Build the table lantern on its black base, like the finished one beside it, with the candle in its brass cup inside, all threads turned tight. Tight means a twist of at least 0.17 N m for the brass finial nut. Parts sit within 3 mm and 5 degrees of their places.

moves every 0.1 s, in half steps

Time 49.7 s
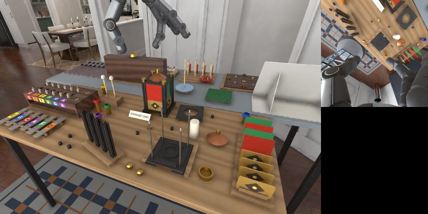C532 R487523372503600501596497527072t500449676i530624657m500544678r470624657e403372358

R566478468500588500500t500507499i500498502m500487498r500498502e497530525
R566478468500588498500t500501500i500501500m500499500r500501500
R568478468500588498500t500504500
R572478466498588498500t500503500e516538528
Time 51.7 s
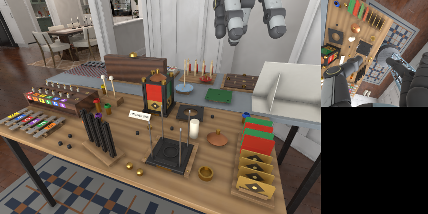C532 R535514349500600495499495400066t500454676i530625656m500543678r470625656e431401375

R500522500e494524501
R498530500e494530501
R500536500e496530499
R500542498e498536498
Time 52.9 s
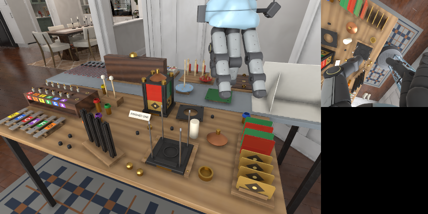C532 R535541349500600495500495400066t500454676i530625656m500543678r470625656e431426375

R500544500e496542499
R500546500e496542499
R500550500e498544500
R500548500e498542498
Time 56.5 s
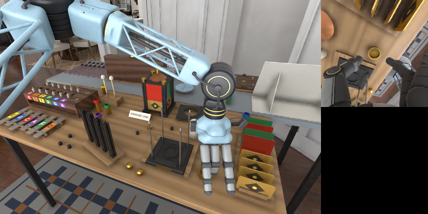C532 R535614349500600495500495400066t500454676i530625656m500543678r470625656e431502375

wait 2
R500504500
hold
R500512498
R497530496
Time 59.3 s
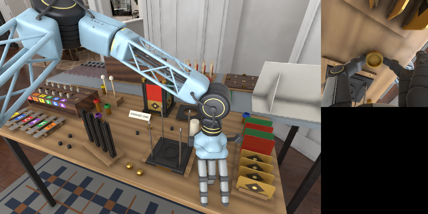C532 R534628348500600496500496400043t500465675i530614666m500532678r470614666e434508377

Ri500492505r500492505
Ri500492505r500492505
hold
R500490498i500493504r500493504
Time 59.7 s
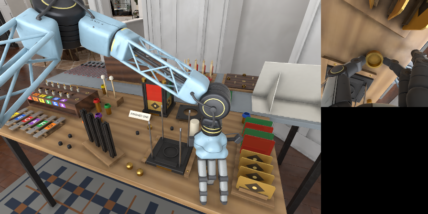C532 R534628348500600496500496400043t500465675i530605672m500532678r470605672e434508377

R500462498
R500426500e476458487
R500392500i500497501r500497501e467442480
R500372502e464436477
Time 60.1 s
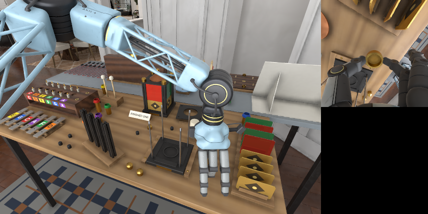C532 R534615348500600495500495400043t500465675i530599675m500532678r470599675e430501375

R502362500i500497501r500498501e466432471
R500360500i500496501r500496501e469434468
R500360500e471436466
R488368512500506500500e462446471
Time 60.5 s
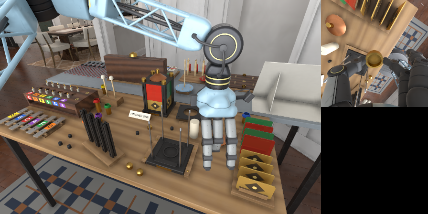C532 R534587348500600495499495400043t500465675i530594676m500532678r470594676e424488369

R460390534498516500500
R430422562498526502500
R409458582500534502500e402506506
R401490585500538502500e399526514
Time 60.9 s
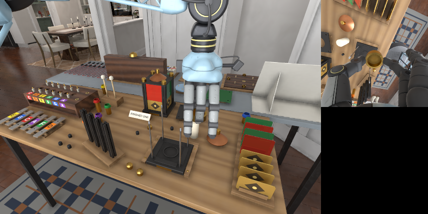C532 R525570356500600495487495401043t500465675i530594676m500532678r470594676e408484367

R401516585500536502500e404536518
R419532570500528502500
R450544545500518502500
R475542522500510502500
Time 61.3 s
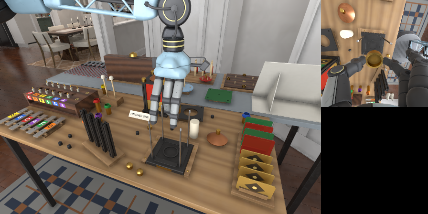C532 R507574372499600495464495407043t500465675i530594676m500532678r470594676e393491370

R491526509
hold
R500500500500500500500
hold
R500504498
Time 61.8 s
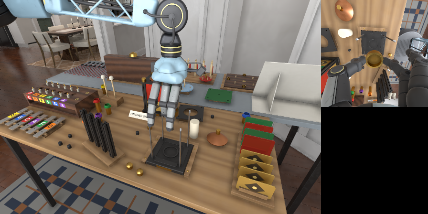C532 R505577373498600495462495408043t500465675i530594676m500532678r470594676e392493371

R497526496
R497554494e500522512
R497582496e503536518
R498594498e507540521
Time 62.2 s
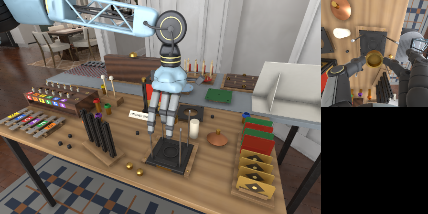C532 R505586372498600495462495408043t500465675i530594676m500532678r470594676e392497373

R500600498e509542521
R500600498e511540521
R500602498e511546521
R500598500e511546521
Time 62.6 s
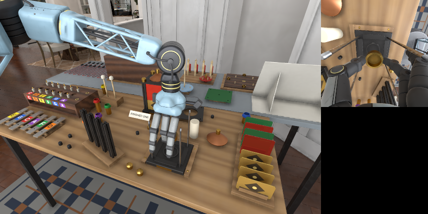C532 R505606372498600495462495408043t500465675i530594676m500532678r470594676e395506378

R500582500e510540517
R500564500e508530513
R500536500
hold
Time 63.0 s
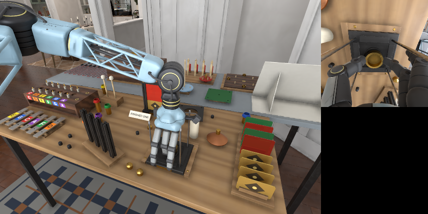C532 R505620372498600495462495408043t500465675i530594676m500532678r470594676e397513381

hold
hold
hold
R498504502
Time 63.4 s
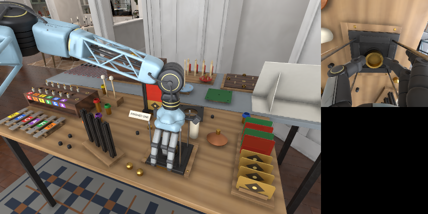C532 R505620372498600495462495408043t500465675i530594676m500532678r470594676e397513381

R498508502
R498508502
R500508500
R500508500
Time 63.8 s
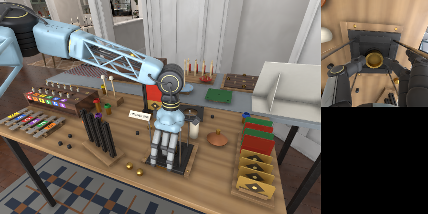C532 R505621372498600495462495408043t500465675i530594676m500532678r470594676e397514381

R500508500
R500508500
R500508498
R500510498
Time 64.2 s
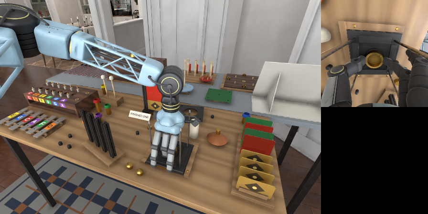C532 R505623372498600495462495408043t500465675i530594676m500532678r470594676e397514381

R500508500
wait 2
Rt500524492m500464486
R500500500t500509498m500485497
Rt500499500m500500501
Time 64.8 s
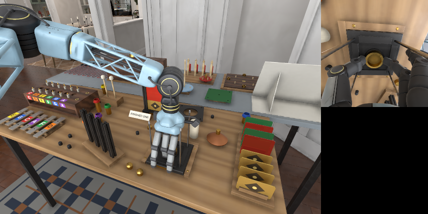C532 R505623372498600495462495408043t500465675i530594676m500532678r470594676e397515381

R500494500m500500499
R502470500t500499500m500500499
R502440500m500500499e488468488
R500416498t500498500i500504498m500503500r500504498e483458482
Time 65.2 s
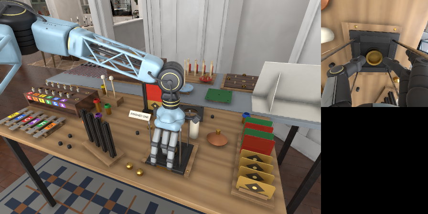C532 R505617372498600495462495408047t500463675i530594676m500534678r470594676e397511380

R498406498t500496500i500515493m500505500r500515492e483452478
R500398500i500522488r500522488e486442474
R502398500i500519488r500520488e486446474
R500398500i500515489r500513491e488450475
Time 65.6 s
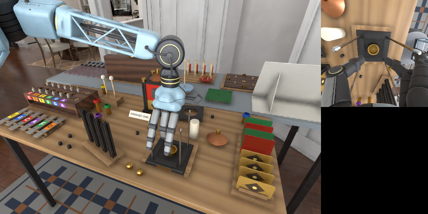C532 R505597372499600496462495408055t500460675i530614665m500538678r470615665e393501376

R500400500i500509492r500509493e488452475
R496400499500488500500i500506495r500506495e488446469
R488406500500472500500e483444464
R465422499498444500500r500501499
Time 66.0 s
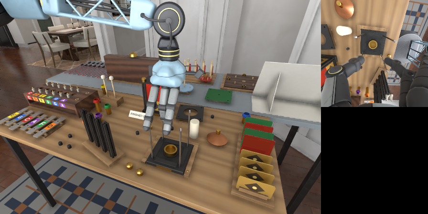C532 R504579372499600496467495406055t500460675i530624658m500538678r470623658e390491370

R443440498498420500500r500503497
R427462498498406500500e433420427
R425478499500402500500e436426422
R429490500500402500500e444430421
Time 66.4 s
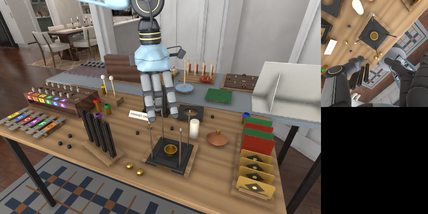C532 R491567372502600495529495405055t500460675i530624657m500538678r470622659e378476356

R431494500498402500500e453428414
R433496497498402500500e463428410
R435500497500402500500e473430407
R435504497500404500500e482430404
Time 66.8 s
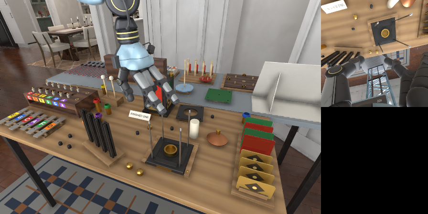C532 R479566371505600497578494438055t500460675i530624657m500538678r470622659e370462339

R435506497500404500500e494430398
R433508497500402500500e503432396
R435508497500402500500
R431512498500404500500
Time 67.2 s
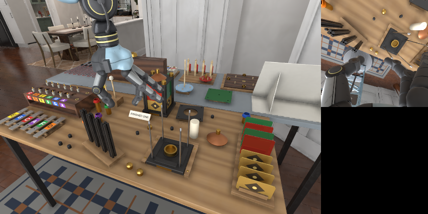C532 R465567371506600501599494510055t500460675i530624657m500538678r470622659e370448318

R429520498500404500500
R427528498500408500500
R433534497500416500500
R453542499500440500500e534480467
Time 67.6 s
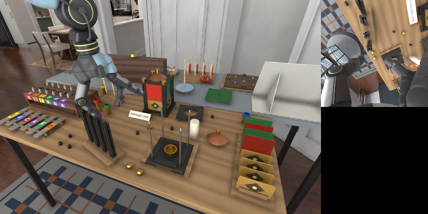C532 R450572371505600504574494567055t500460675i530624657m500538678r470622659e379439301

R476544499500466502500e520494499
R492532501500486502500e509500509
Re506498501
R502502498500500500500
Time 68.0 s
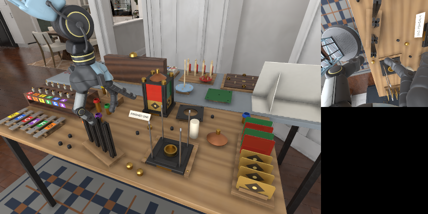C532 R447578371504600505562494578055t500460675i530624657m500538678r470622659e381438302

hold
hold
hold
hold
R500504500
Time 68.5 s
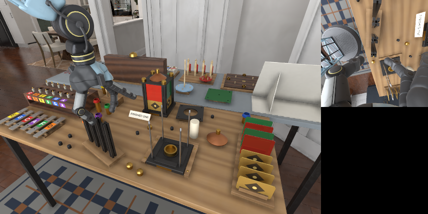C532 R447578371504600505562494578055t500460675i530624657m500538678r470622659e381438302

hold
R502504500
hold
hold
hold
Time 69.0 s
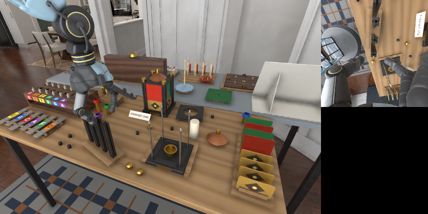C532 R447578370504600505562494578055t500460675i530624657m500538678r470622659e381438302

R498530500
R498558502
R500572502
R500562502
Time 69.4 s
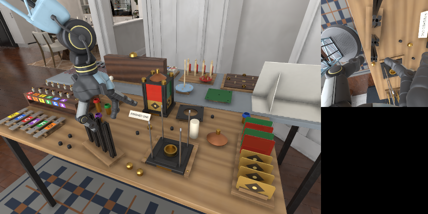C532 R447587371504600504562494578055t500460675i530624657m500538678r470622659e382441309

R500538498
hold
hold
hold
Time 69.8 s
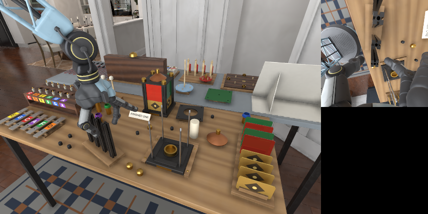C532 R447591371504600504562494578055t500460675i530624657m500538678r470622659e382442313

hold
Rt500503500m500497500r500503498
Rt500506500m500493500
Rt500509500m500490500
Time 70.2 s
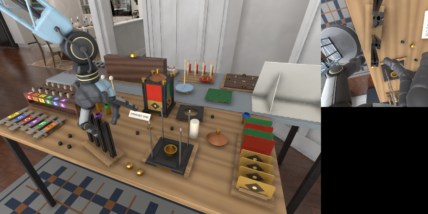C532 R447591371504600505562494578048t500463675i530624657m500534678r470624658e382442313

Rt500511500m500489500
Rt500511500m500489500
Rt500511500m500489500
Rm500498500
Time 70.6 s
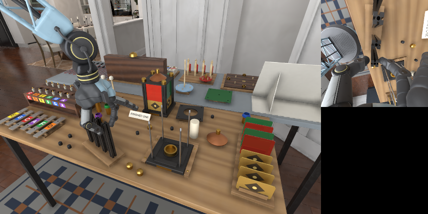C532 R447591371504600505562494578022t500475675i530624657m500521678r470625657e382442313

Rt500506498i500498502m500490496r500498502
Rt500500501i500500499m500499500r500501500
Rm500497501
Rt500508497i500498501m500489496r500497502
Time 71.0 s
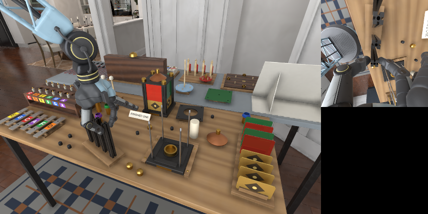C532 R447591371504600505562494578019t500477676i530623658m500519678r470625656e382442313

Rt500521491i500496504m500471486r500494505
Rt500529486i500495505m500461478r500492506
Ri500492506m500463479r500494505
Rt500526488i500492506m500462479r500496503
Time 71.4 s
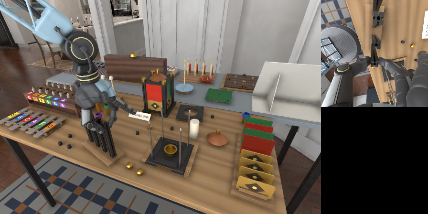C532 R447591371504600505562494578012t500480674i530618663m500516676r470612667e382442313

Ri500492506r500498502
Ri500492505r500498501
Ri500492505r500498501
Ri500492505r500497502
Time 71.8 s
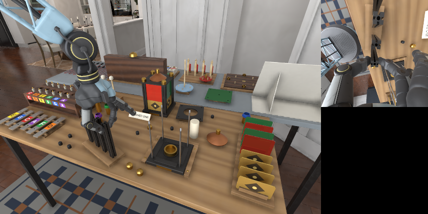C532 R447591371504600505562494578012t500480675i530607670m500516676r470608670e382442313

R502496500i500492505r500495503
R502470500i500492504
R504438501e494480446
R519402507500498500500i500495502r500498501e500474431
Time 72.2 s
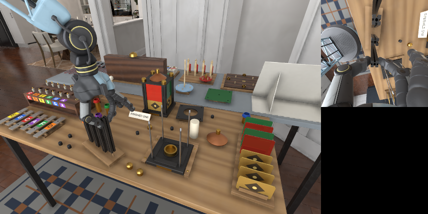C532 R448583371504600505562494578012t500480675i530598675m500516676r470604673e382440308

R539382517500494500500e513474436
R566376527500490500500i500497501m500463479r500497501e530478453
R583384531500486500500e539486478
R592396533498484500500r500497501e535496507
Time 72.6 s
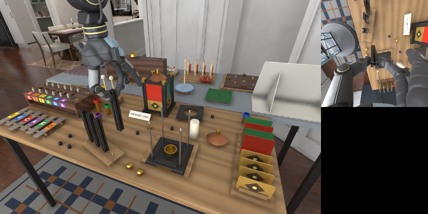C532 R461559376503600506556494583012t500480674i530594676m500516676r470600674e387436298

R594408535498482500500r500496502e527504531
R596418537500482500500e509520563
R602424538500482498500r500496502e493538596
R600438538500484498500e492550614
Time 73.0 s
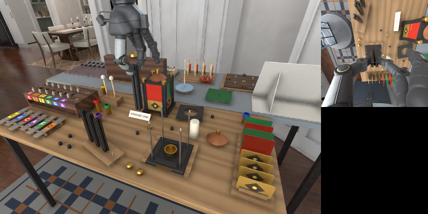C532 R477544382502600505546494588012t500480674i530594676m500516676r470597676e390439310

R592460537500488500500e516544601
R586478534502490500500e541532573
R570500524502492500500
R545526516
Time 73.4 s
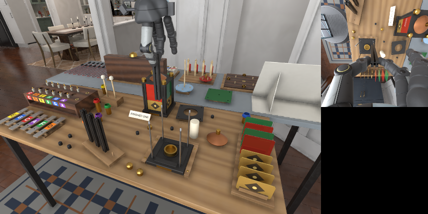C532 R496539389502600505539494592012t500480674i530594676m500516676r470595676e396447327

R519536507500498498500
R507522503
hold
R500502498502500500500
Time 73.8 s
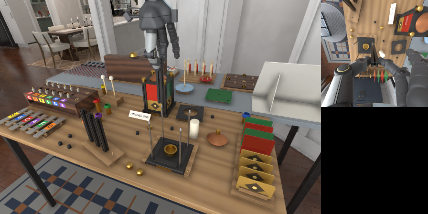C532 R497542390503600505538494592012t500480674i530594676m500516676r470595676e398448330

hold
hold
hold
R500506500
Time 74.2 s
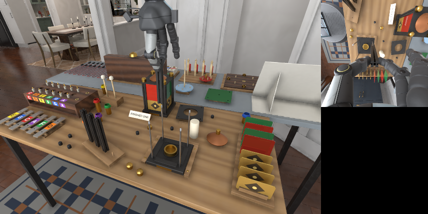C532 R497543390502600506538494592012t500480674i530594676m500516676r470595676e398448329

R500510502
R500514502
R500512502
R500512502
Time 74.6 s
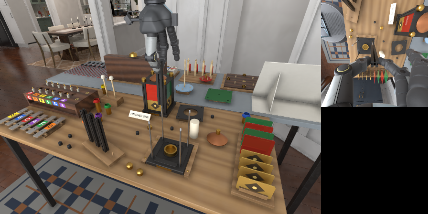C532 R497545390502600506538494592012t500480674i530594676m500516676r470595676e398449330

R500512502
R500514500
R500512500
R500508500
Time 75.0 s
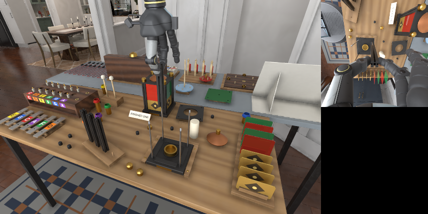C532 R497547390502600506538494592012t500480674i530594676m500516676r470595676e398449331

R500504500
hold
hold
R500532500e498508512
R500564500e499516524
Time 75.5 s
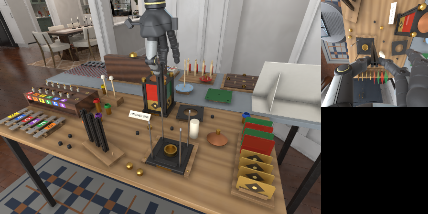C532 R497549390502600506538494592012t500480674i530594676m500516676r470595676e398450332

R500592500e503522532
R500594500500498500500e506522531
R500598498e509524535
R500600500e511526535
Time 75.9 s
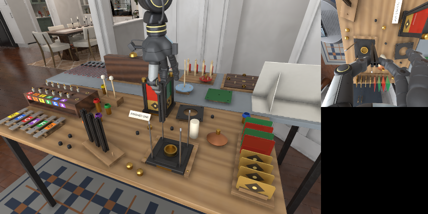C532 R497567390502600505537494593012t500480674i530594676m500516676r470595676e400455339

R500602500e511528537
R500598500e513530536
R500582500
R500564500
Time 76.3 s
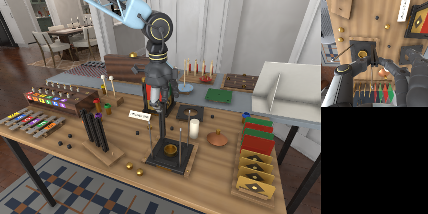C532 R497584390502600505537494593012t500480674i530594676m500516676r470595676e403461347

R498536500
hold
hold
hold
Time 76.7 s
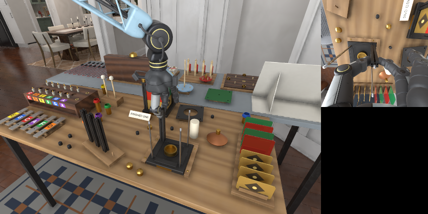C532 R497591390502600506537494593012t500480674i530594676m500516676r470595676e404463349

Rt500519492m500471486
R500500500t500507498m500489496
R500498500t500499500m500500501
R500492500m500501500
R500468500t500500499
